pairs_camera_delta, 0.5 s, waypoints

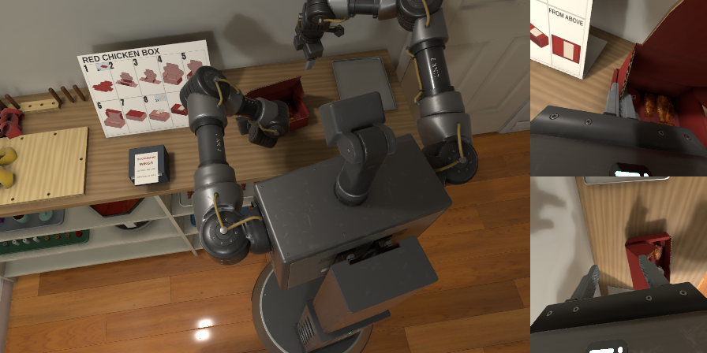R 127 -392 1284, -5 21 98, 33 93 -18, 70. L -60 -221 1364, -27 -46 85, 94 -31 13, 2. Base. Camera 1226, -3 -44 -90

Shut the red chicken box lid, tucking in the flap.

R: position x=-57 y=+26 z=-8 rotation rx=+0.2 ry=-0.3 rz=-0.2 | L: position x=-1 y=+2 z=+1 rotation rx=-0.5 ry=+0.3 rz=+0.0 grip=-2 | base forward=+0 left=+0 turn_left=+0.0
